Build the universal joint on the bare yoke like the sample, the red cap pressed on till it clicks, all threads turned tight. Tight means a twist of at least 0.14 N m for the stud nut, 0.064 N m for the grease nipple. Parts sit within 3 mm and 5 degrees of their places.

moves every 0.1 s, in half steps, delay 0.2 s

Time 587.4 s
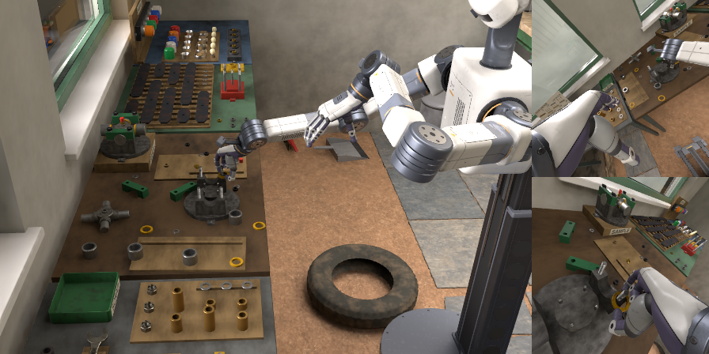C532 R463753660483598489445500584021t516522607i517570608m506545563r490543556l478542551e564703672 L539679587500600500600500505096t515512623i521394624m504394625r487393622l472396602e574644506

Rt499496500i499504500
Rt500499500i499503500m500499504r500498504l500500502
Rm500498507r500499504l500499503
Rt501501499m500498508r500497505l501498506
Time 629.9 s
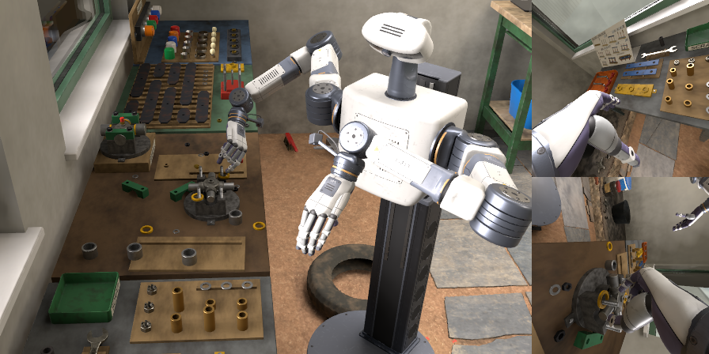C532 R464743660443577470547500412031t515515625i515578625m506543574r490540566l478539560e545666717 L526695507500600500567500575096t515512623i521394624m504394625r487393622l472396602e608660475

R500520498
R500512500
R500508502
hold
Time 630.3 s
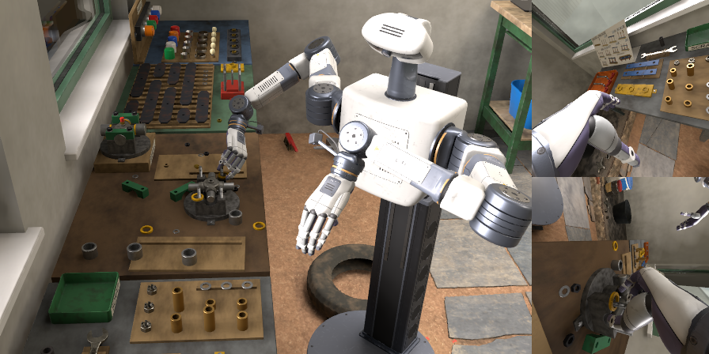C532 R464749660443577470547500412031t515515625i515578625m506543574r490540566l478539560e543670717 L526695507500600500567500575096t515512623i521394624m504394625r487393622l472396602e608660475

hold
hold
Rt500506500i500495500
hold
Rt500505500i500495500
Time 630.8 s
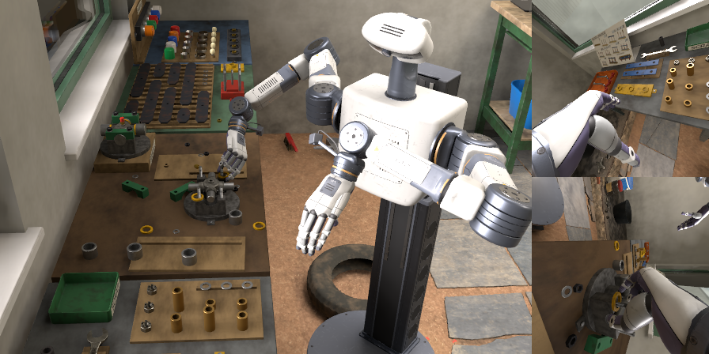C532 R464750660443577470547500412031t515515625i515578625m506543574r490540566l478539560e543671717 L526695507500600500567500575096t515512623i521394624m504394625r487393622l472396602e608660475

Rt500505500i500495500
Rt500505500i500495500
Rt500502500i500498500
Rt500505499i500496499l501500499
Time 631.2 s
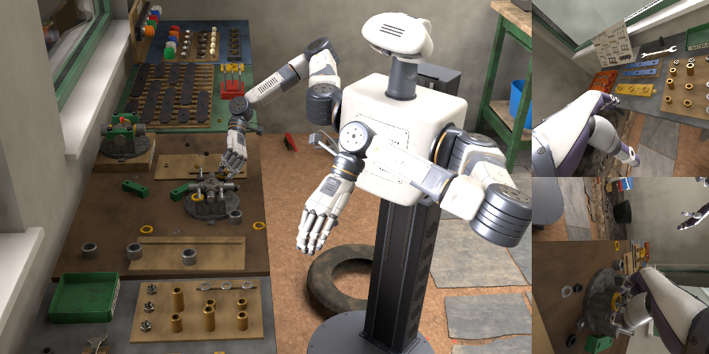C532 R464750660443577470547500412022t515521625i515572625m506543574r490540566l478539560e543671717 L526695507500600500567500575096t515512623i521394624m504394625r487393622l472396602e608660475

Rt500510498i501491498m500500497r500500497l501500497
Rt501513496i502487497
Rm500500497r500500497l501500497
Rt501513497i501486497m500500497r500500497l501501497
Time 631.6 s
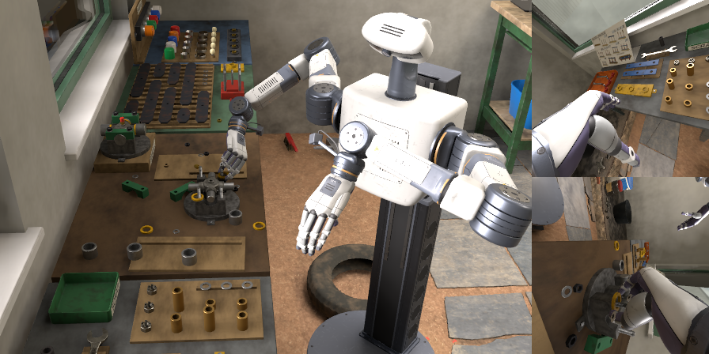C532 R464750660443577470547500412019t515523625i515571625m506543573r490540565l479539559e543671717 L526695507500600500567500575096t515512623i521394624m504394625r487393622l472396602e608660475

Rm500500497
Rm500500497r500500497l500500498
Rm500500497l500500498
Rt501514497m500500497r500501497l500500498
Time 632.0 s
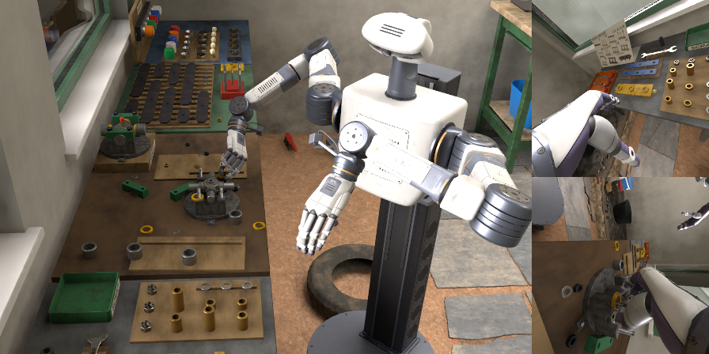C532 R464750660443577470547500412019t515523624i515570625m507543569r490540561l479540555e543671717 L526695507500600500567500575096t515512623i521394624m504394625r487393622l472396602e608660475

R500498500
R500494500m500501498r500501498l500501499
R498488500
R496478500
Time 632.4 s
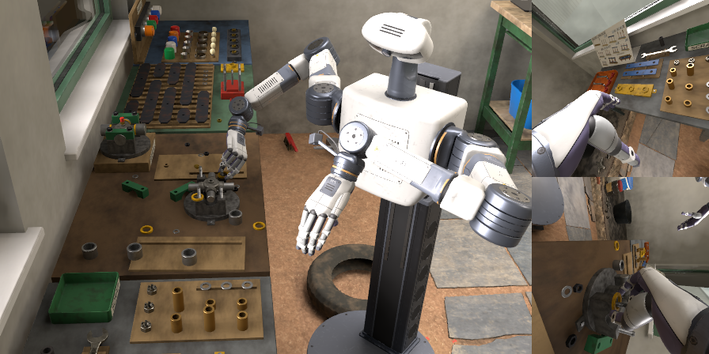C532 R464750660443577470547500412019t515523624i514570625m507543565r490541558l479540552e543671717 L526695507500600500567500575096t515512623i521394624m504394625r487393622l472396602e608660475

R498466500m500501499r499501499l500501499
R500452500502500498500
R496446498507504492500
R488450493513510483500r500501499e469428490
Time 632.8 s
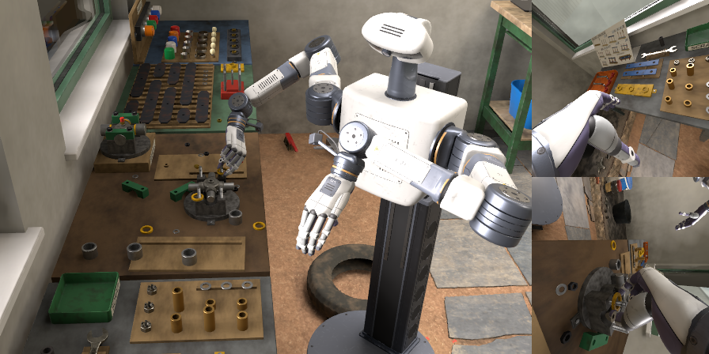C532 R463746661443577470547500412019t515523624i514570625m507545564r490541557l478541552e544669717 L526695507500600500567500575096t515512623i521394624m504394625r487393622l472396602e608660475

R475462484518514473500e435414485
R460480475521516467500e405424479
R450492470523518464500e392450476
R446496468523520462500e386464469
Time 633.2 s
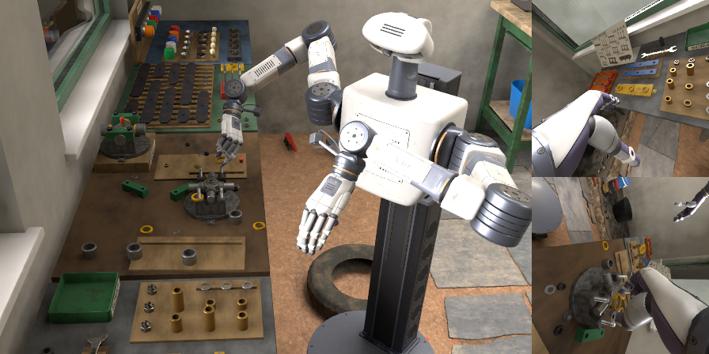C532 R461736660452585481541503409020t515523624i514570625m507545563r490542556l478542551e538654715 L526695507500600500567500575096t515512623i521394624m504394625r487393622l472396602e608660475

R444496468523520462500
R444500468521518461500
R442500467521520460500
R442500467519520459500
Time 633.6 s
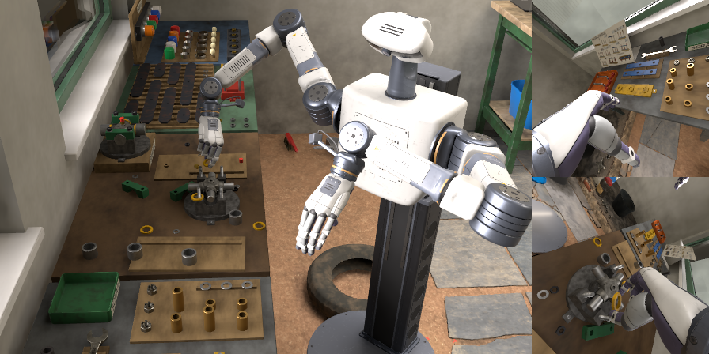C532 R451735654476597501530509405020t515523624i514570625m507545563r490543556l478542551e514645708 L526695507500600500567500575096t515512623i521394624m504394625r487393622l472396602e608660475

R442500469519520459500
R442500469517520459500
R446506472515520459500
R452512476515518459500
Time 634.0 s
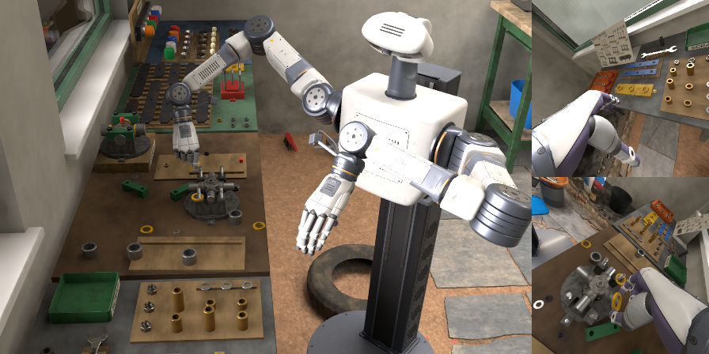C532 R440735647508598517520515403020t515523624i514570625m507545563r490543556l478542551e491650698 L526695507500600500567500575096t515512623i521394624m504394625r487393622l472396602e608660475

R463524483515518457500
R477540490513518457500
R486554497511518457500
R492558499509518457500
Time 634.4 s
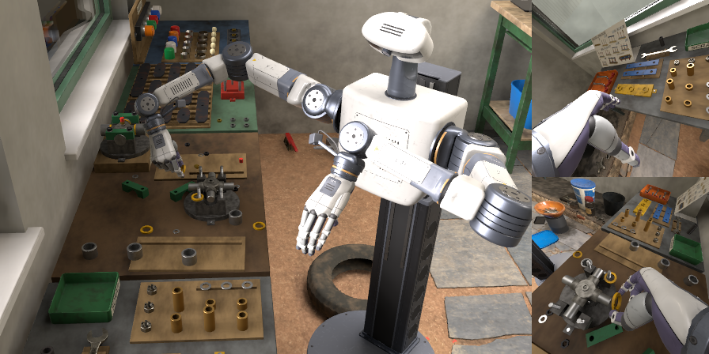C532 R431737643540588524512521403020t515523624i514570625m507545563r490543556l478542551e475669689 L526695507500600500567500575096t515512623i521394624m504394625r487393622l472396602e608660475

R498554500509516463500
R506544500506512470500
R512528501506508480500
R514512501503504490500
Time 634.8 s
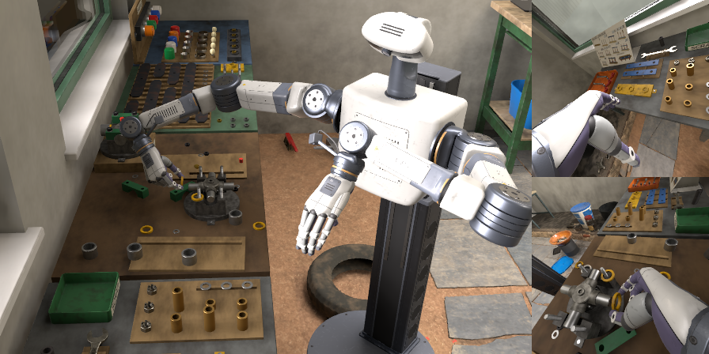C532 R430748642569569522506524403020t515523624i514570625m507545563r490543556l478542551e467690678 L526695507500600500567500575096t515512623i521394624m504394625r487393622l472396602e608660475

R510502503
hold
R500500500
hold
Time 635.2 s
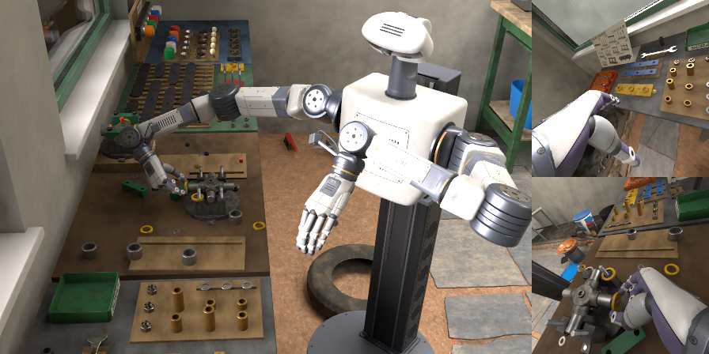C532 R433752642576562520505526404020t515523624i514570625m507545563r490543556l478542551e466693675 L526695507500600500567500575096t515512623i521394624m504394625r487393622l472396602e608660475

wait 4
R502500500500500498500
R504502500500500496500
R506502500
R506500500500502498500
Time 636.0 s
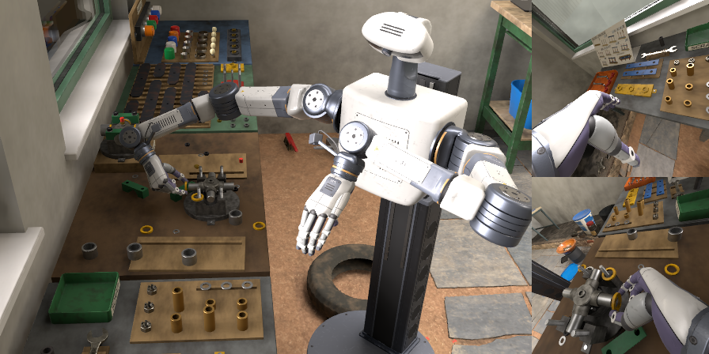C532 R433752642576562521505526404020t515523624i514570625m507545563r490543556l478542551e467693675 L526695507500600500567500575096t515512623i521394624m504394625r487393622l472396602e608660475

R506500500
R506500498
hold
hold
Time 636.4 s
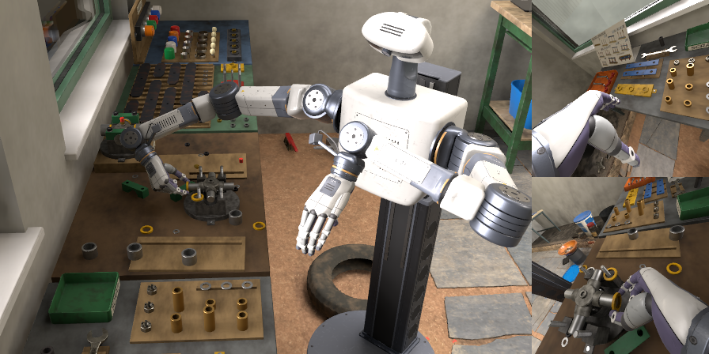C532 R434752642577560520505526404020t515523624i514570625m507545563r490543556l478542551e467693676 L526695507500600500567500575096t515512623i521394624m504394625r487393622l472396602e608660475

hold
R508500501
R516498501
R520498502
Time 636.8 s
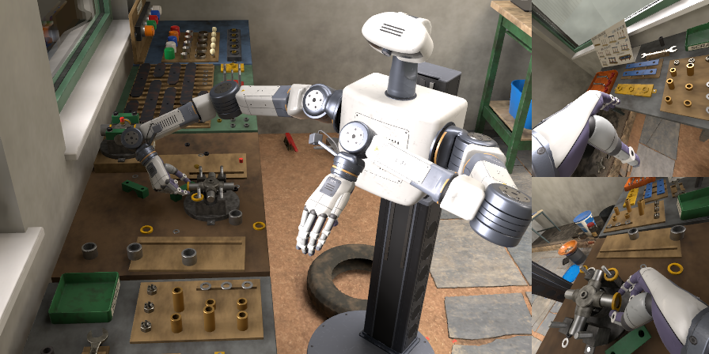C532 R435752642577560520505526404020t515523624i514570625m507545563r490543556l478542551e467693676 L526695507500600500567500575096t515512623i521394624m504394625r487393622l472396602e608660475

R520498502
hold
R504498500
hold
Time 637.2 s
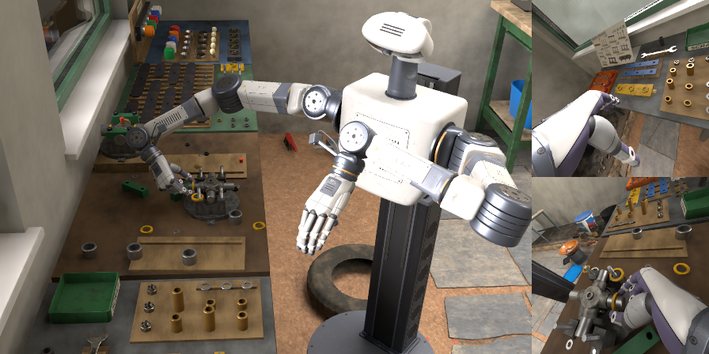C532 R439752642577560520505526404020t515524624i514570625m507545563r490543556l478542551e469689680 L526695507500600500567500575096t515512623i521394624m504394625r487393622l472396602e608660475

hold
Rt501510498i502490498
Rt500503500i501497500
Rt500499500i500501500
Rt500497500i499503500
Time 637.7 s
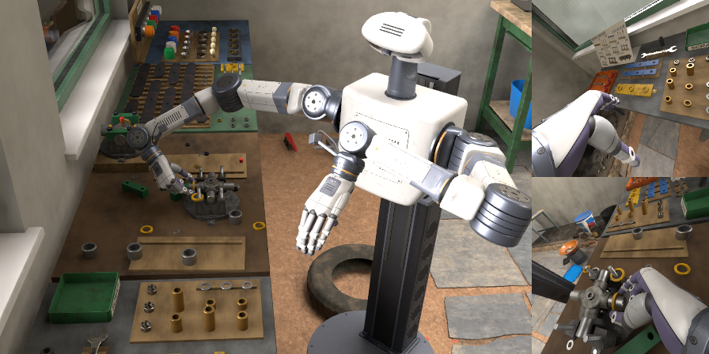C532 R439751642577560520505526404020t514523624i514570625m507545563r490543556l478542551e469688681 L526695507500600500567500575096t515512623i521394624m504394625r487393622l472396602e608660475

Rt501495500i500505500
Rt501495500i500505500m500499505r500500503l500498504
Ri501503500m500500506r500499503l500499503
Rm500500506r500498507l501498506
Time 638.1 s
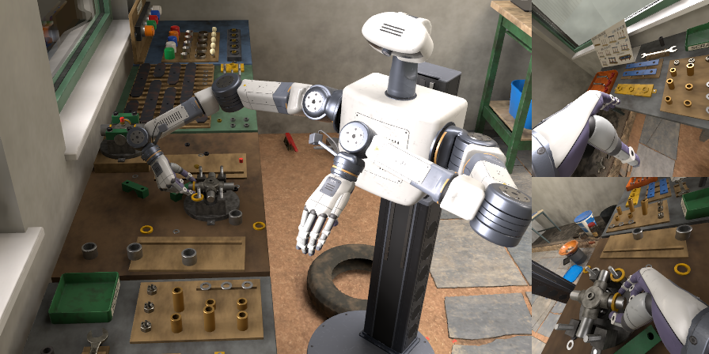C532 R439751642577560520505526404025t514520624i514574625m507545563r490543556l478542551e469688681 L526695507500600500567500575096t515512623i521394624m504394625r487393622l472396602e608660475

Rm500500505r500499504l501499504
Rm500499504r500500504l500500503
Rm500499503r500500502l500500502
Rm500499502r500500502
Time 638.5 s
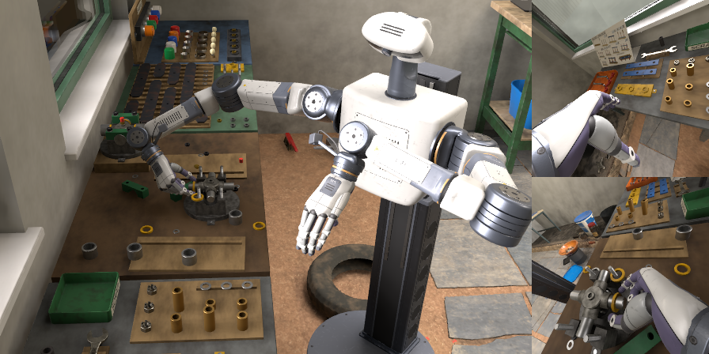C532 R439751642577560520505526404029t515517624i515577625m507545571r490541562l478539557e469688681 L526695507500600500567500575096t515512623i521394624m504394625r487393622l472396602e608660475

Rr500500502
R498500498l501500501
R492494497r500499501
R484484495
R476466494
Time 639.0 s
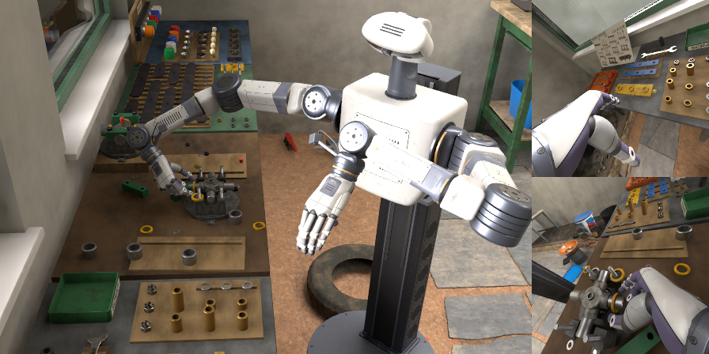C532 R439751642577560520505526404029t515517624i515577625m507543574r490541565l479539559e469689680 L526695507500600500567500575096t515512623i521394624m504394625r487393622l472396602e608660475

R476448494
R484424495
R494412498
R500422500
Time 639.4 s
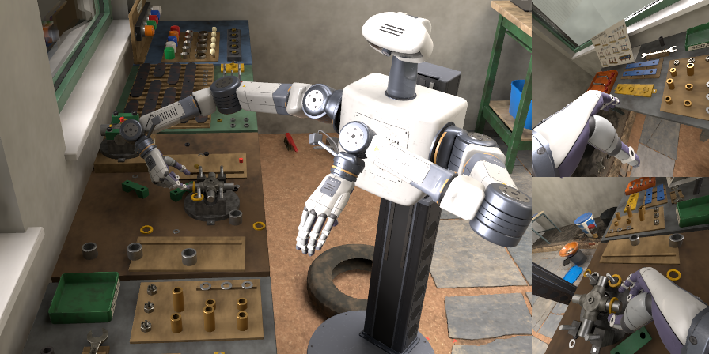C532 R434743641577560520505526404029t515517624i515577625m507543574r490540566l479539560e468689678 L526695507500600500567500575096t515512623i521394624m504394625r487393622l472396602e608660475

R502444502
R500470500
hold
R500500500
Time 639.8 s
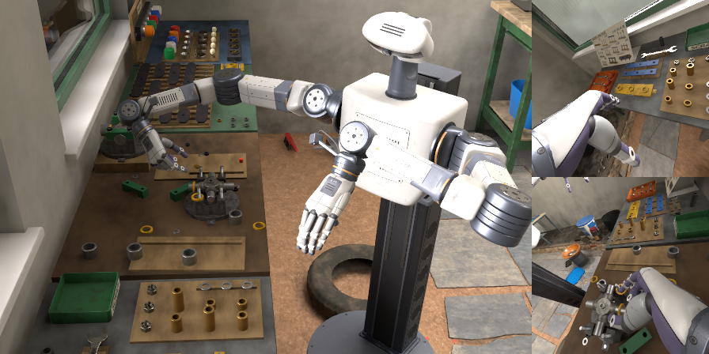C532 R434728641577561520505526404029t515517624i515577625m507543574r490540566l479539560e468683681 L526695507500600500567500575096t515512623i521394624m504394625r487393622l472396602e608660475

hold
B499501500
B494506500
B484516501
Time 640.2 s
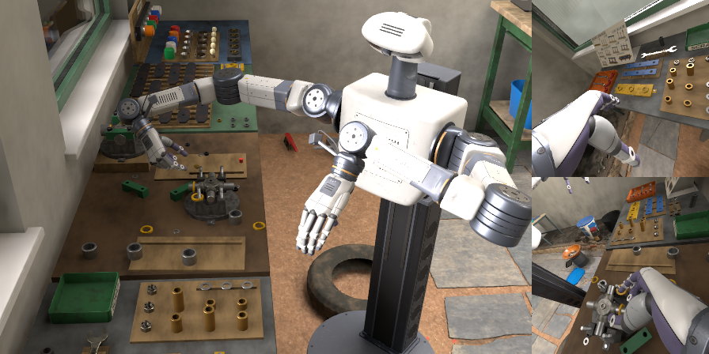C532 R434727641577560520505526404029t515517624i515577625m507543574r490540566l479539560e468683681 L526695507500600500567500575096t515512623i521394624m504394625r487393622l472396602e608660475

B473527501
B465535502
B462539502
B463538502
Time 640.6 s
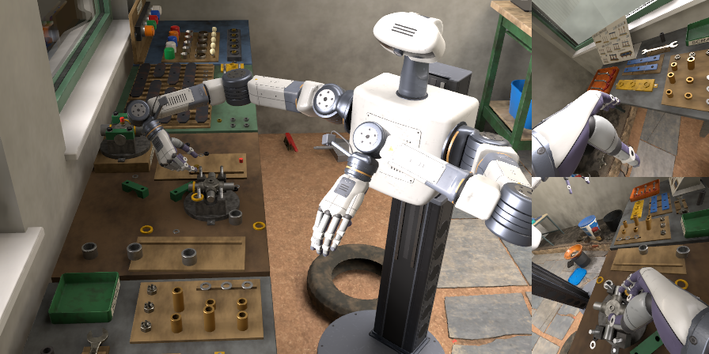C532 R445728641578560520505526404029t515517624i515577625m507543574r490540566l479539560e477683681 L537696507501600500566499575096t515512623i521394624m504394625r487393622l472396602e617660475

B469531501
B478522501
B490510500
hold
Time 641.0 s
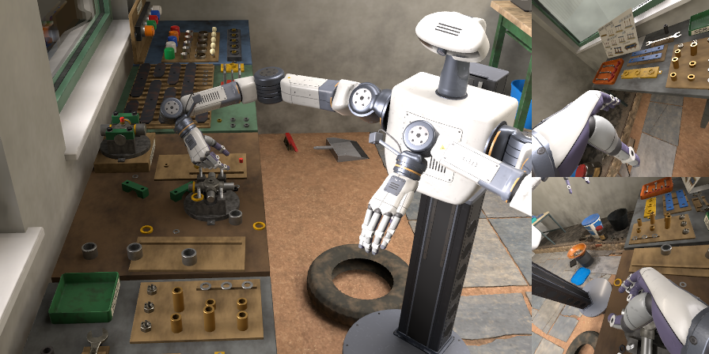C532 R468727642577561521505526404029t515517624i515577625m507543574r490540566l479539560e500683682 L561695508500600500566500575096t515512623i521394624m504394625r487393622l472396602e641660477

hold
hold
hold
hold
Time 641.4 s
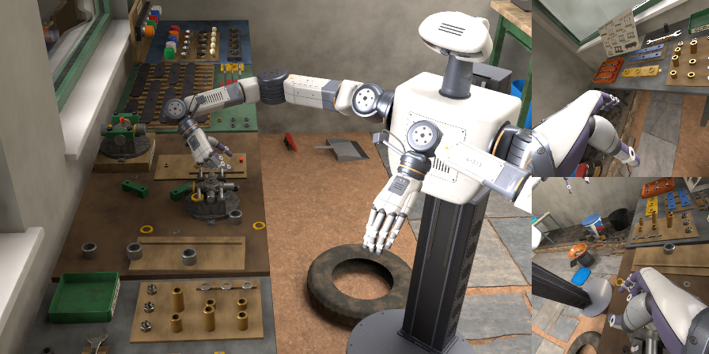C532 R468728642577560521505526404029t515517624i515577625m507543574r490540566l479539560e503683682 L561696508500600500566500575096t515512623i521394624m504394625r487393622l472396602e644660477

hold
hold
hold
hold
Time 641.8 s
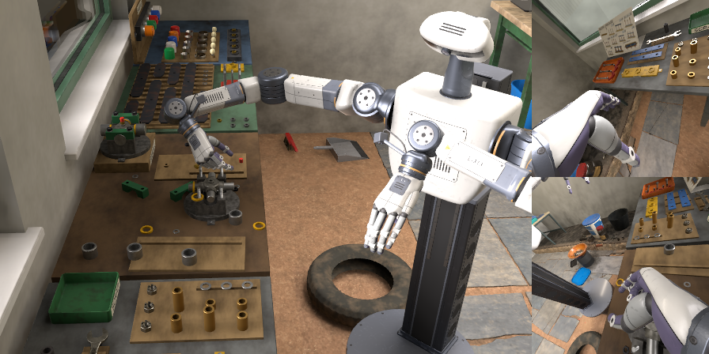C532 R469727642577560521505526404029t515517624i515577625m507543574r490540566l479539560e503683682 L562695508500600500566500575096t515512623i521394624m504394625r487393622l472396602e644660477

hold
R490502493496502506500t500499500i500501500
R473508486493506512500
R454514474486510521500
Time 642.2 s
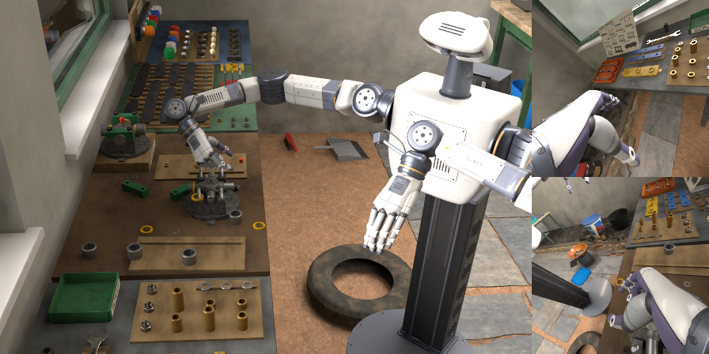C532 R469728642577561520505526404029t515517624i515577625m507543574r490540566l479539560e503683682 L562695508500600500566500575096t515512623i521394624m504394625r487393622l472396602e644660477

R438518465482512529500
R429522460479514533500
R427522458479516535500
R438526465482514531500
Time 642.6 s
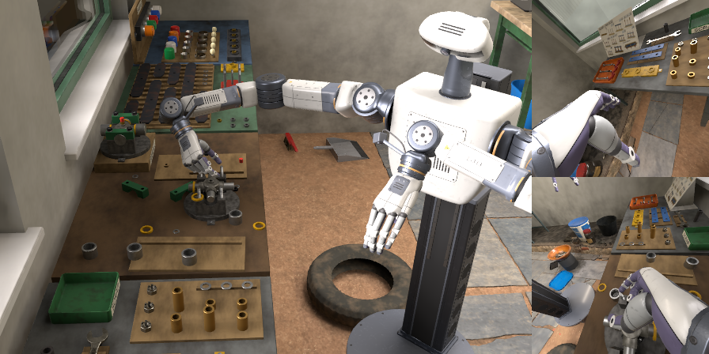C532 R458731635567574508494515401030t515516624i515578625m507543574r490540566l479539560e502686679 L562695508500600500566500575096t515512623i521394624m504394625r487393622l472396602e644660477

R452528474486510525500
R471526486493506513500
R487520493496504506500
hold
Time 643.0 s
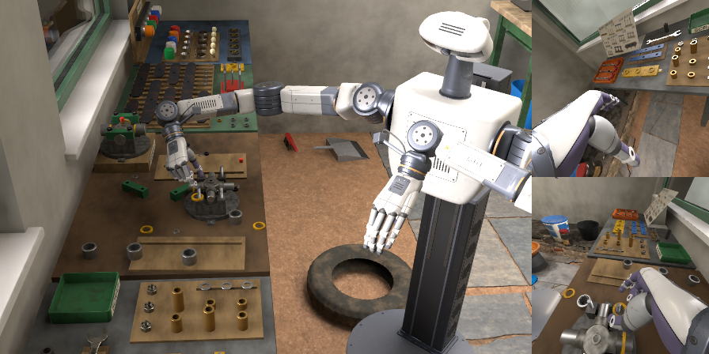C532 R445737628551586493484501401030t515516624i515578625m507543574r490540566l479539560e500691675 L562695508500600500566500575096t515512623i521394624m504394625r487393622l472396602e644660477

R500504500500500502500
hold
hold
hold
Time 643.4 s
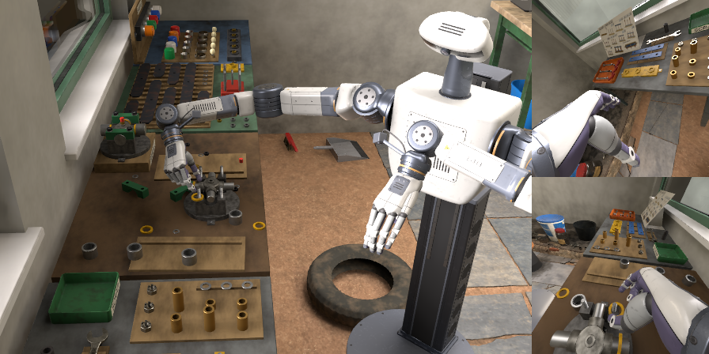C532 R444739628549587491483500401030t515516624i515578625m507543574r490540566l479539560e500692674 L562695508500600500566500575096t515512623i521394624m504394625r487393622l472396602e644660477

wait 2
R500510500
R500522498
R500532498
R498536500
R498536500
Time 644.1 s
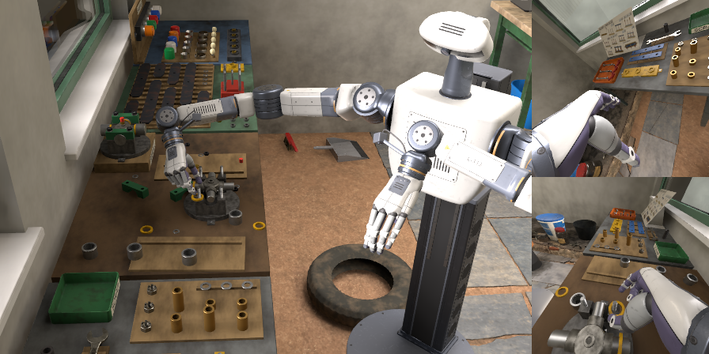C532 R444742627549587491483500401030t515516624i515578625m507543574r490540566l479539560e499693673 L562695508500600500566500575096t515512623i521394624m504394625r487393622l472396602e644660477

R500530500
R500520500
R500512500
R500506500
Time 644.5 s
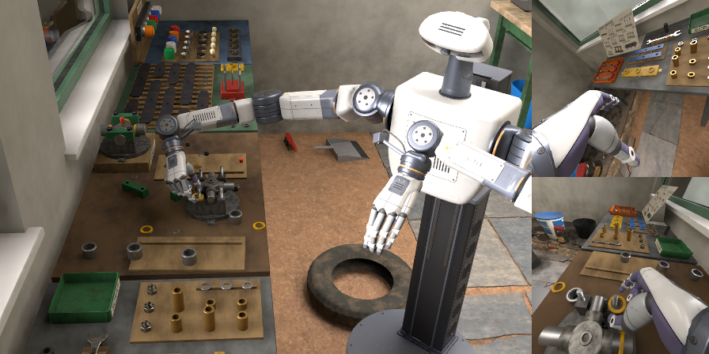C532 R444749627549587491483500401030t515516624i515578625m507543574r490540566l479539560e499696671 L562695508500600500566500575096t515512623i521394624m504394625r487393622l472396602e644660477

hold
hold
R500500500t500505500i500495500
hold
Rt500505500i500495500
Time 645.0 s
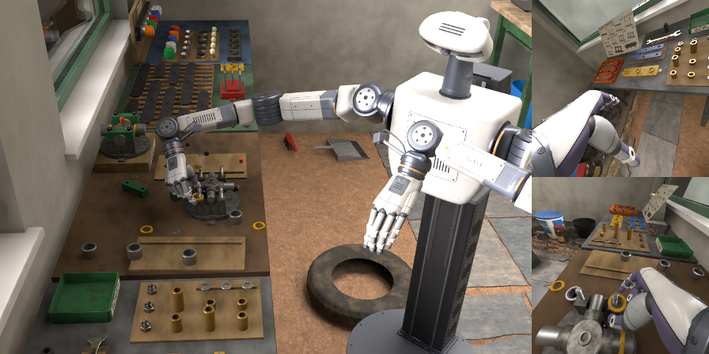C532 R444750627549587491483500401030t515516624i515578625m507543574r490540566l479539560e499697671 L562695508500600500566500575096t515512623i521394624m504394625r487393622l472396602e644660477

Rt500504500i500495500
Rt500504500i500495500
Rt500501500i500499500
Rt501506499i501495499m500500499r500500499l500500499
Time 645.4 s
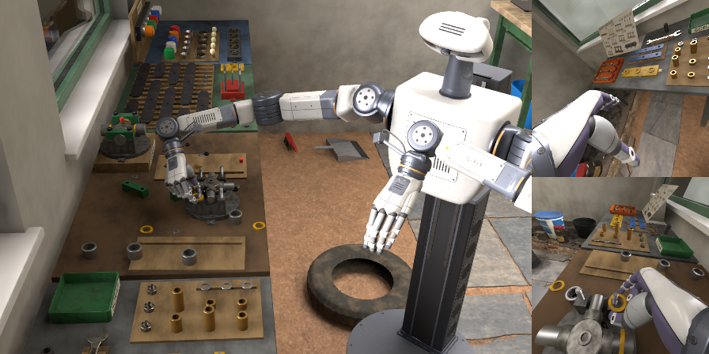C532 R444750627549587491483500401022t515521625i515572626m507543574r490540566l479539560e499697671 L562695508500600500566500575096t515512623i521394624m504394625r487393622l472396602e644660477

Rt501511498i501490498m500500497r500500497l500500497
Rt501513497i501487497
Rm500500497r500500497l501501497
Rt501513497i502486497m500500497r500500497
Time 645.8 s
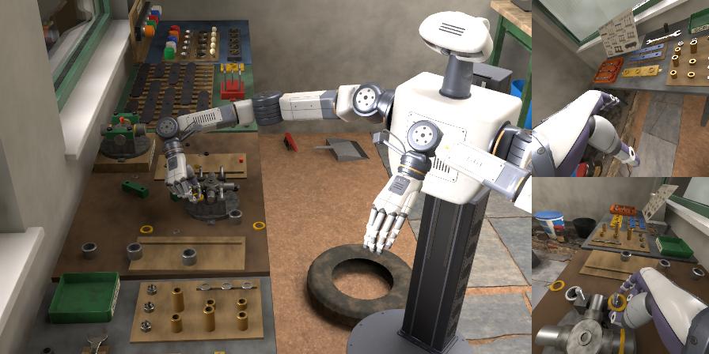C532 R444750627549587491483500401020t515523624i515571625m507543572r490540564l479539558e499697671 L562695508500600500566500575096t515512623i521394624m504394625r487393622l472396602e644660477

Rm500500497l501501498
Rm500500497r500500497l500500498
hold
R500496500m500500497r500501497l500500498
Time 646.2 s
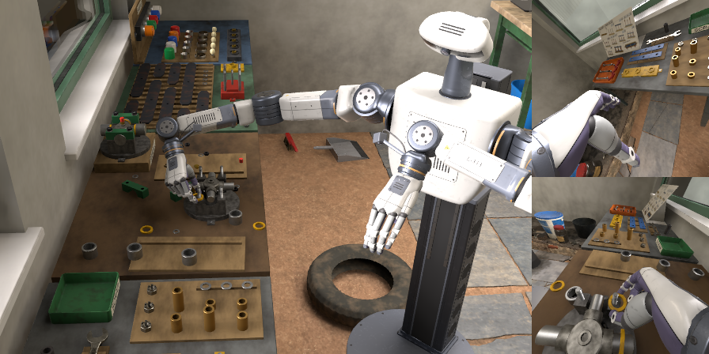C532 R444750627549587491483500401019t515523624i516570625m507543568r490540561l479540555e499697671 L562695508500600500566500575096t515512623i521394624m504394625r487393622l472396602e644660477

R502492498
R502482498
R502474500m500501498r500501499l500501499
R502460500502500500500
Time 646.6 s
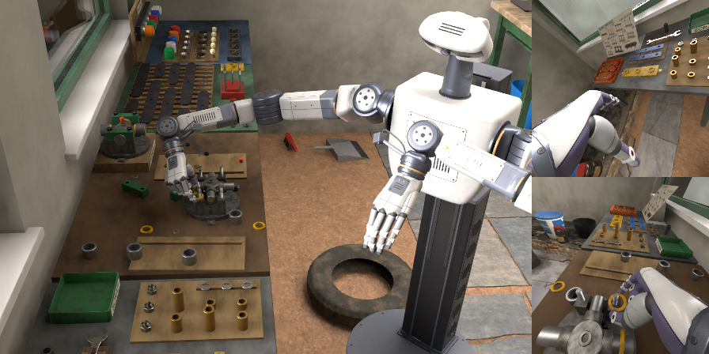C532 R444749627549587491483500401019t515523624i516570625m507543565r490541557l479540553e499696671 L562695508500600500566500575096t515512623i521394624m504394625r487393622l472396602e644660477

R504448500504496500500
R508442503510490505500m500501499r499501499l500501499
R514440503517482509500
R520440504525476512500
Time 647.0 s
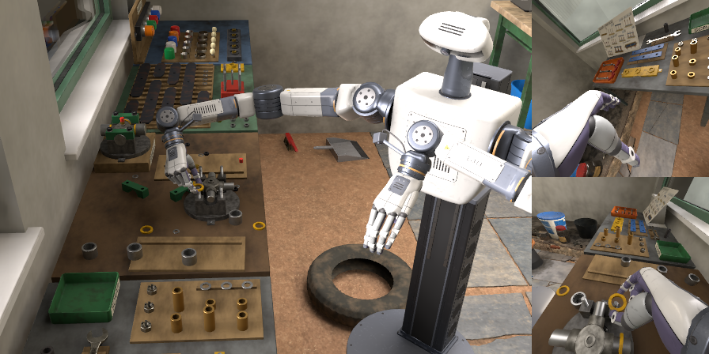C532 R445740627549587494485502401020t515523624i516570625m507544563r490542557l478541552e500693674 L562695508500600500566500575096t515512623i521394624m504394625r487393622l472396602e644660477

R524440504529472514500
R526440504529470516500
R526442506529468518500
R528444506529468518500
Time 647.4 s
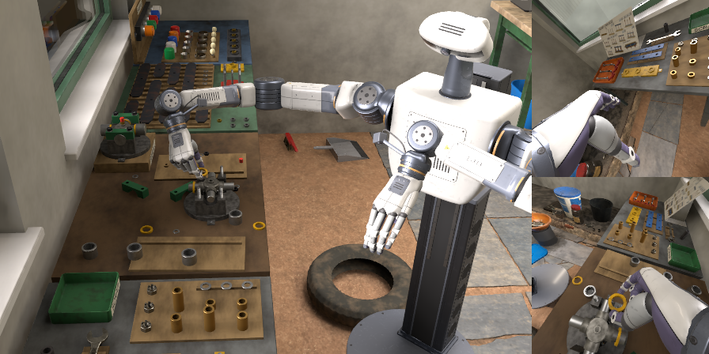C532 R449727629539590519502520402020t515523624i516570625m507545563r490542556l478542551e500687676 L562695508500600500566500575096t515512623i521394624m504394625r487393622l472396602e644660477

R530450506529470520500
R537462511527470520500
R547476518526468522500
R554490522526468522500
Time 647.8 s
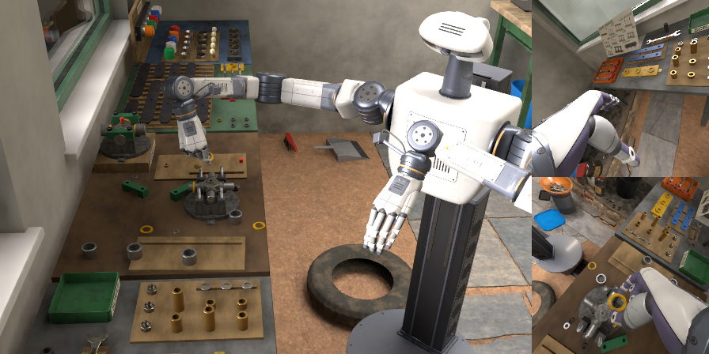C532 R454716632518588545519542411020t515523624i516570625m507545563r490542556l478542551e500683677 L562695508500600500566500575096t515512623i521394624m504394625r487393622l472396602e644660477

R560500525524470524500
R556512522522470524500
R551524520522470526500
R537542513520470526500e526472528
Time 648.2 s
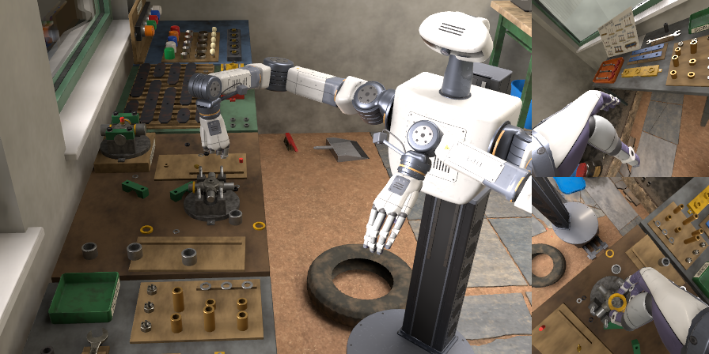C532 R465714637490578562529562427020t515523624i516570625m507545563r490542556l478542551e506675686 L562695508500600500566500575096t515512623i521394624m504394625r487393622l472396602e644660477

R527554508520470526500
R521562508518470527500t503513498r500501500
R519564510518470529500
R519564510516470529500
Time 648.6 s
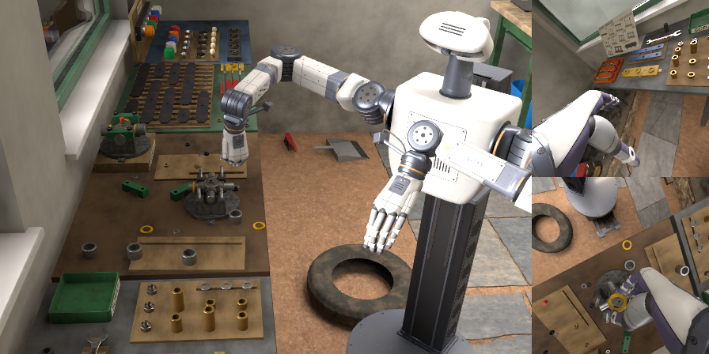C532 R471723640461562568530578445020t515523624i516570625m507545563r490542556l478542551e511668692 L562695508500600500566500575096t515512623i521394624m504394625r487393622l472396602e644660477

R521566508516470529500
R521566508514470531500
R519566510512470533500
R517564511512470533500t500513497
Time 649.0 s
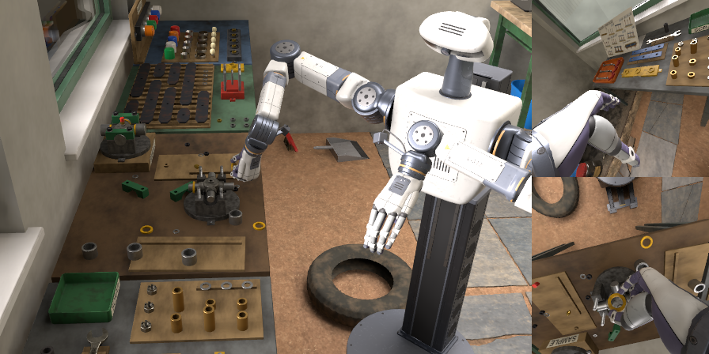C532 R474736642435542563521590461020t516523625i516570625m507545563r490543556l478542551e513665693 L562695508500600500566500575096t515512623i521394624m504394625r487393622l472396602e644660477

R515562509510470531500
R508550505508474525500
R500538504504482520500
R492520503503490512500
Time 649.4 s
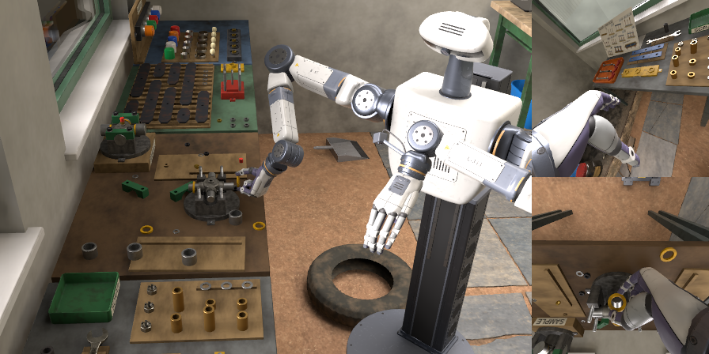C532 R477749644415521549507596472020t515523625i516570625m507545563r490543556l478542551e510669691 L562695508500600500566500575096t515512623i521394624m504394625r487393622l472396602e644660477

R490508501
R492500499
hold
hold
